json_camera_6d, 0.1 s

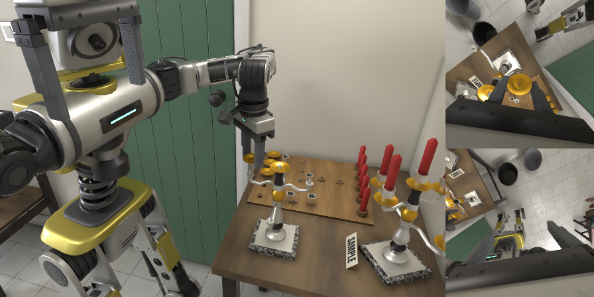R -139 -68 363, 4 87 50, -45 46 -77, 110. L 73 21 777, 4 87 50, -45 -43 78, 47. Base. Camera 648, -3 -87 -50
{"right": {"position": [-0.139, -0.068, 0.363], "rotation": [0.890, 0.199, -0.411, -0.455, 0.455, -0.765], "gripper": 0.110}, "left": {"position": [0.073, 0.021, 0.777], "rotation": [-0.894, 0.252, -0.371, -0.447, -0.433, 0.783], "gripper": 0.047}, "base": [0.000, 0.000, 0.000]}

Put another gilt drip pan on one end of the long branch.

{"right": {"position": [-0.139, -0.068, 0.363], "rotation": [0.890, 0.199, -0.410, -0.455, 0.456, -0.765], "gripper": 0.110}, "left": {"position": [0.070, 0.053, 0.733], "rotation": [-0.894, 0.248, -0.373, -0.446, -0.428, 0.786], "gripper": 0.041}, "base": [0.000, 0.000, 0.000]}
